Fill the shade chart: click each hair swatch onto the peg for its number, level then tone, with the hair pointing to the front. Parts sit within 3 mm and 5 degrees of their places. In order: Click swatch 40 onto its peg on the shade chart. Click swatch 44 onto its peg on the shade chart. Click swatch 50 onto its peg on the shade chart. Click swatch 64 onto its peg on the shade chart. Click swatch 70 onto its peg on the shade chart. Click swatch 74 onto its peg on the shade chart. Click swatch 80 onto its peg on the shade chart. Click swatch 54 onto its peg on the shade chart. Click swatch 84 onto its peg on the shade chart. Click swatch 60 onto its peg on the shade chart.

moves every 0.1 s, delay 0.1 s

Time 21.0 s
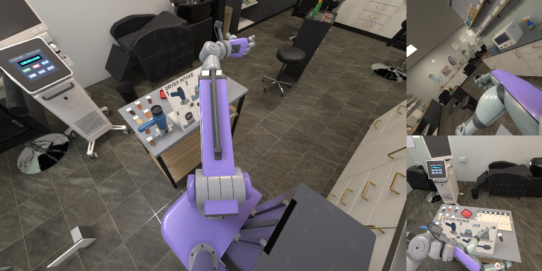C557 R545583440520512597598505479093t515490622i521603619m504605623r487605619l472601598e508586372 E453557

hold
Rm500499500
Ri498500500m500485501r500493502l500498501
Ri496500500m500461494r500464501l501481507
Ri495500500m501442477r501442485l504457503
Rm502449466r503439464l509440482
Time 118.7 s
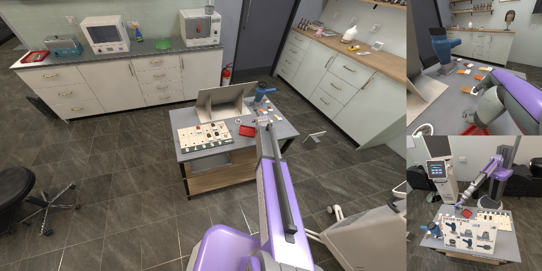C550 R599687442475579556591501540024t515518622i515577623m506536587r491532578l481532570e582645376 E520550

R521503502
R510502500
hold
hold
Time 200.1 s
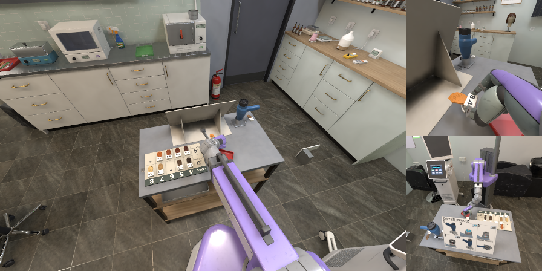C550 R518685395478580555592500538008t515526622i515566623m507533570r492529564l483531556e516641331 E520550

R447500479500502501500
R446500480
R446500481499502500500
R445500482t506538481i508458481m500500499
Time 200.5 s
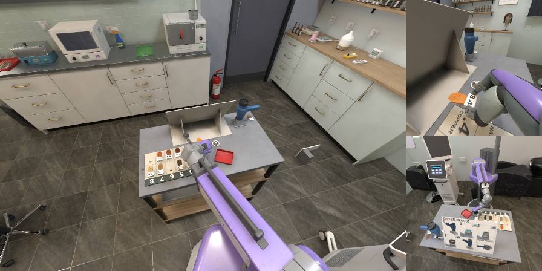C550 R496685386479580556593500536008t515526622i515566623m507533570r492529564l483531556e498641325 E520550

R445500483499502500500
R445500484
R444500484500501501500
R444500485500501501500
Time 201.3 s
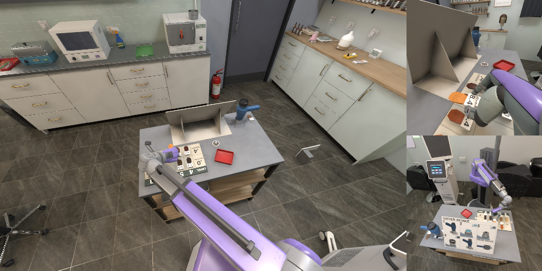C550 R452685374482580558595500531008t516526622i515566623m507533570r492529564l483531556e458642318 E520550

R445501485500502500500
R447504485
R451509487499501501500
R462516490499501501500
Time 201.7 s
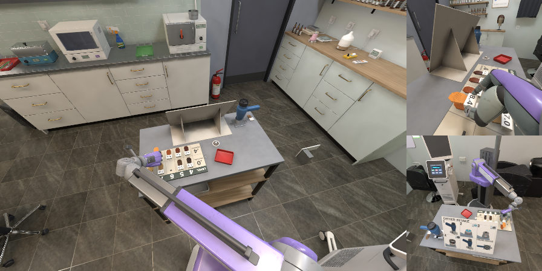C550 R431686368483580558596499528008t516526622i515566623m507533570r492529564l483531556e437643315 E520550

R476521493
R489520496
R497515498
R501508500
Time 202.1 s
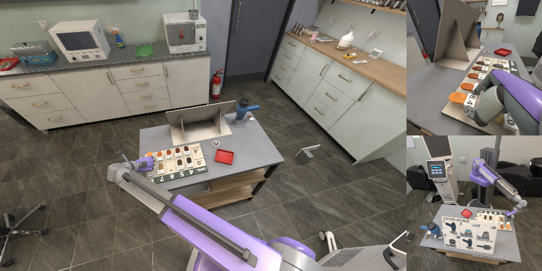C550 R422694366484580558596500527008t516526622i515566623m507533570r492529564l483531556e426650313 E520550

R501503500500500500500
hold
hold
hold
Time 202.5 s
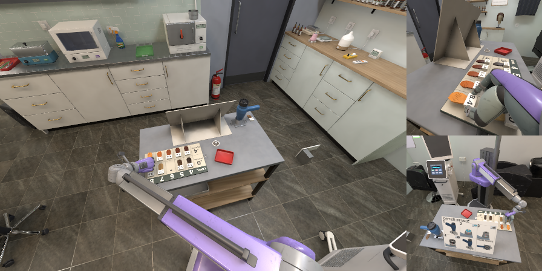C550 R422695366484580558596500527008t516526622i515566623m507533570r492529564l483531556e425652313 E520550

hold
hold
R501499501
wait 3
R502500500500499500500
R502502500499499499500
R501503500
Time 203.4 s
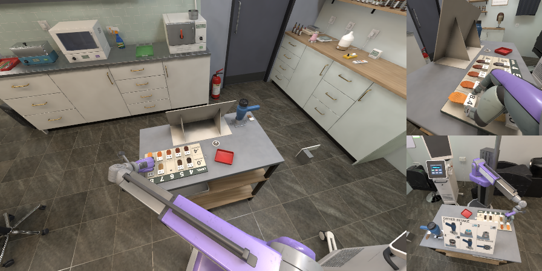C550 R422695366483580558596500528008t516526622i515566623m507533570r492529564l483531556e426652314 E520550

R501503500t504538482
R501503499
R501503499
R501503500
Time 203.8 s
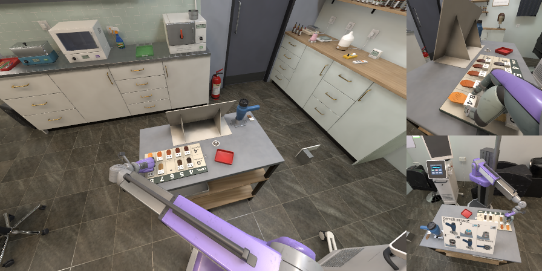C550 R422697366484580557596499528009t516526622i515566623m507533570r492529564l483531556e426653314 E520550

hold
hold
R501503500
R501505500
R501507500
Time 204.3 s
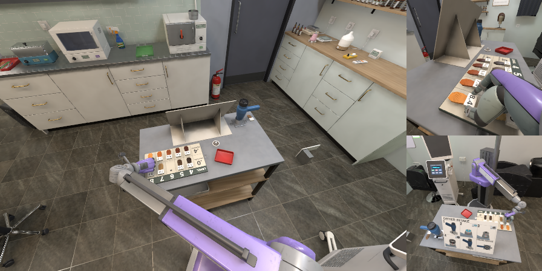C550 R422698366484580557596499528009t515526622i515566623m507533570r492529564l483531556e425654314 E520550

R501509501
R500509501
R501509501t504539480i508458480
R501509501
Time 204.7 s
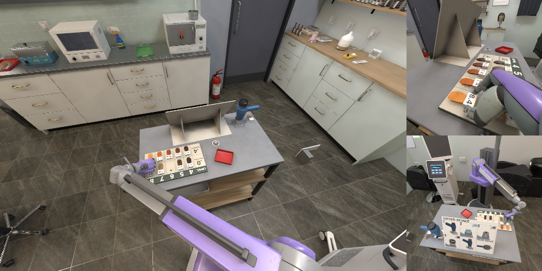C550 R422698366484580558596499528008t517526622i516566623m507533570r492529564l483531556e425655314 E520550

hold
R500504502
R500500502
R501497501
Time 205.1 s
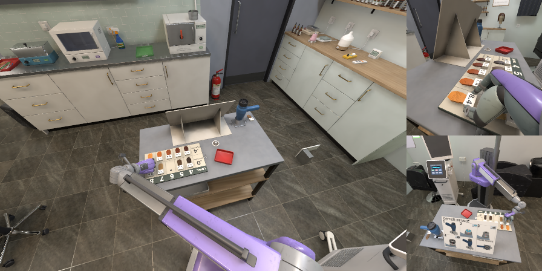C550 R422698366484580558596499528009t518526621i516566623m507533570r492529564l483531556e425655314 E520550

R501495501
hold
R501496500
hold
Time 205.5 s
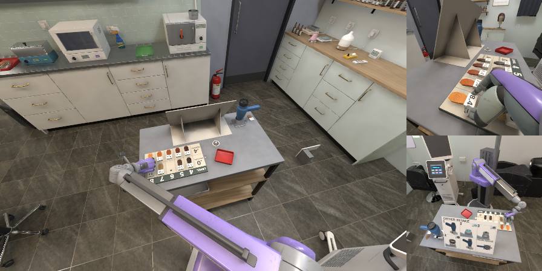C550 R422697366484581557596499528009t516526622i515566623m507533570r492529564l483531556e426653314 E520550

hold
R501499500
hold
hold
hold
R501499500t507540479
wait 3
Rt504530488i505469489
Rt501509497i501491498r500500499
Rt500499500i499500500r500500499
Ri499500500r499500500
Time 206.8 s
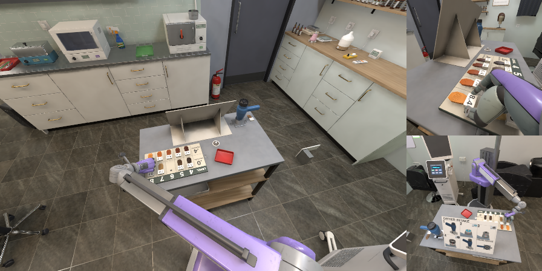C550 R422698366484581557596499528010t516525622i516567623m507533570r492529564l483531556e426654314 E520550

Ri500501500r499500500
Rt501500500r500500499
Rt500498500i500503500m500500501r501500500l500500501
Rt500496500i500505500m500501507r500500503l500500504
Rt500498500m500501506r500499506l500500506
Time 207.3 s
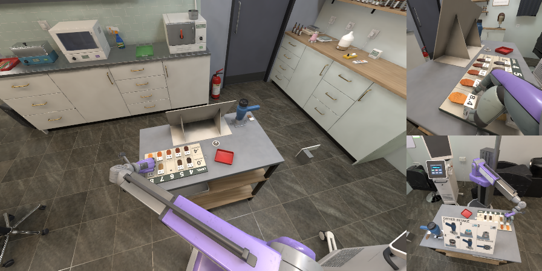C550 R422698366484580557596499528014t516522622i515570623m507533570r492529565l483531556e425653314 E520550

Rt499500500i500502500m499502511r500502509l500500507
Rt500502500m499502506l500501509
Rm500503505r500503506l500501509
Rt500501500m500501503r500501503l500500502
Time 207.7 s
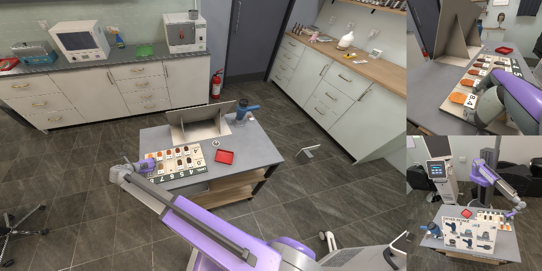C550 R422698366484580557596499528018t515521622i515573623m506535581r492530574l483532566e425653314 E520550

Rm500501503r499501502l500501502
Rl500501502
Rm500501502r500500501
R501491500m500500502
R502479500500499500500m500500502
R513471505l500500501
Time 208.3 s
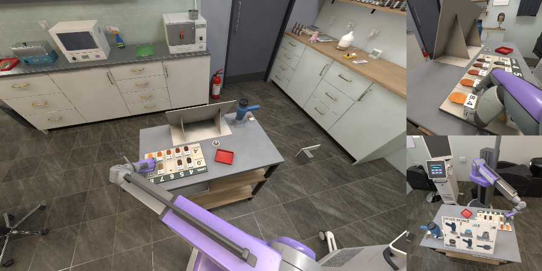C550 R422697366484580557596499528018t515522622i515573623m506536585r491532578l482533569e426653314 E520550

R530471512501498500500i500501500m500500501
R545479518501497500500t500496500i500504500l500500501
R553488520501497500500
R556495522501497500500i500503500
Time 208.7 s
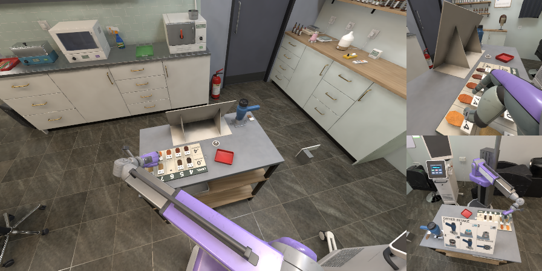C550 R432687370482580557595499531019t515521622i515574623m506536586r492531578l482532570e436644316 E520550

R556498523501497501500
R556499523501496500500
R557500522500496500500
R556500522500497500500
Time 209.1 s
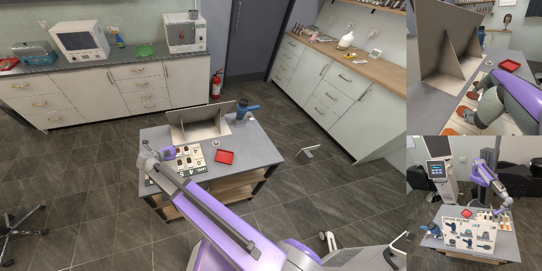C550 R453685379479580557594500535023t515518622i515576623m506536586r492531579l482532570e457643321 E520550

R556500522501497500500
R556499522501497500500
R556499522501496500500
R556500522501496500500
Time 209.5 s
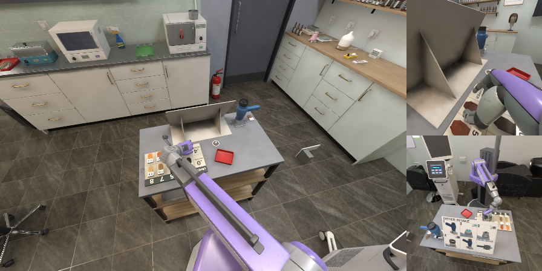C550 R475686388476580555592500540023t515518622i515577623m506536586r492531579l482532570e479643327 E520550

R556500522501496500500
R555500521501497500500
R555500522501497501500
R556500522501497501500
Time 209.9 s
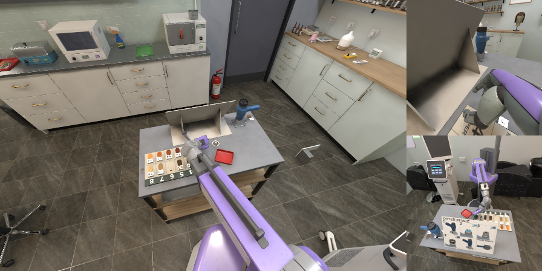C550 R497686396472579554589500546023t515518622i515577623m506536586r492531579l482532570e499643332 E520550

R556499522501496500500
R556499522501496500500
R556500522501497500500
R556500523501497500500
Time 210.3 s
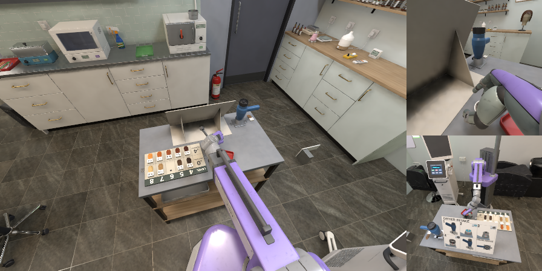C550 R518686405469579553586500550023t515518622i515577623m506536586r492531579l482532570e519643338 E520550

R557500523501497500500
R556499523501496500500
R556500523501496500500
R555500524501497500500
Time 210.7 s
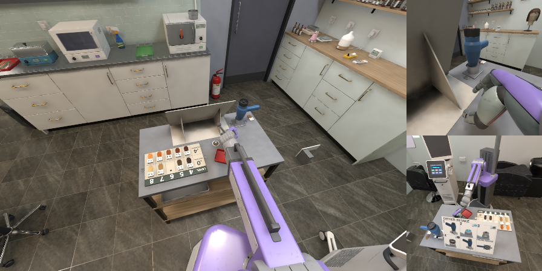C550 R540686414466578552584500555023t515518622i515577623m506536586r492531579l482532570e538644346 E520550

R554500525501497500500
R554499526501497501500
R554499527501497501500
R553499528501497500500
